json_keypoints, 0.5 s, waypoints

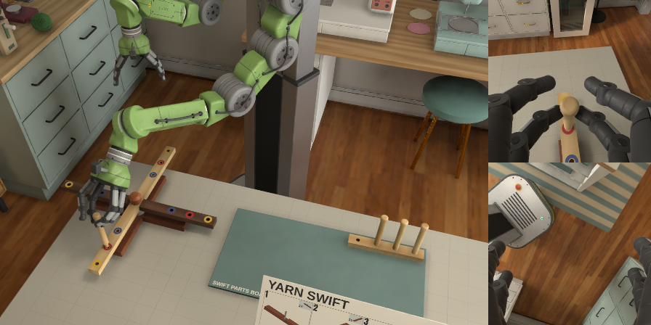R 336 -188 1065, 4 4 -100, 84 -54 2, 126, tips 18 -74 147, 18 74 147, -18 74 147, -18 -74 147. L 732 199 1036, 73 28 -62, 36 -93 0, 29, tips 18 22 147, 18 -22 147, -18 -13 148, -18 13 148. Base. Camera 968 1012 1991, -47 -52 -71, -74 68 -1
{"right": {"points": [330.6, -192.1, 1185.1, 274.5, -148.3, 1064.0, 397.4, -227.2, 1066.6], "thumb": [18.4, -73.8, 146.7], "index": [18.4, 73.6, 146.7], "middle": [-18.4, 73.6, 146.7], "ring": [-18.4, -73.6, 146.7]}, "left": {"points": [644.0, 165.6, 1110.1, 740.9, 176.7, 1036.0, 723.4, 222.1, 1035.9], "thumb": [18.4, 22.2, 146.9], "index": [18.4, -22.5, 146.7], "middle": [-18.4, -13.0, 147.9], "ring": [-18.4, 12.9, 148.1]}, "base": [0.0, 0.0, 0.000]}

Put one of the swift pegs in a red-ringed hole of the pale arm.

{"right": {"points": [330.9, -192.1, 1185.1, 274.7, -148.4, 1064.0, 397.6, -227.3, 1066.6]}, "left": {"points": [644.5, 164.8, 1104.3, 740.5, 176.9, 1029.4, 722.9, 222.0, 1029.8], "thumb": [18.4, 22.4, 147.0], "middle": [-18.4, 1.5, 142.1], "ring": [-18.4, -1.6, 142.2]}, "base": [-0.3, 0.0, 0.000]}
